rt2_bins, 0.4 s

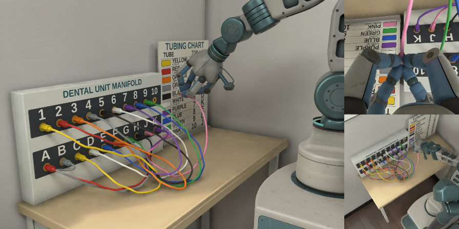R 529 -150 1042, 70 -10 -71, 59 64 50, 4, tips 0 -14 155, 15 0 156, 0 9 153, -8 0 153. Camera -70 745 1212, 58 -79 -23, -81 -59 -1

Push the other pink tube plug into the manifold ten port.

0 162 151 114 129 128 149 255 128 128 128 128 128 128 128 128 128 128 128 128
